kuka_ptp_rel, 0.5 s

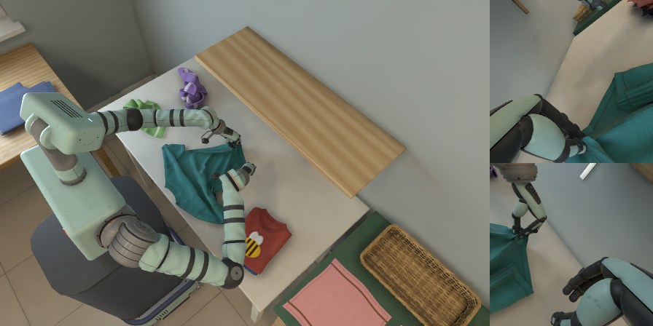R joints 37 48 -34 114 55 -79 64, 522 -169 117, 12 9 -99, 96 26 14, 24, tips 13 21 104, 18 58 105, 4 58 106. L joints 56 19 -42 68 65 -62 14, 600 7 49, 5 -6 -100, -70 71 -7, 0, tips 13 -31 105, 18 -41 105, 4 -40 105. Torso joints 253. Base. Camera 101 -643 1276, 34 39 -86, 76 -65 0

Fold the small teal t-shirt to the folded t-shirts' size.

L: PTP_REL {A1 -2.33, A2 2.40, A3 3.31, A4 -0.40, A5 -9.71, A6 6.24, A7 7.01}
L: SET_thumb({thumb_x -0.8, thumb_y -0.3, thumb_z -1.0})
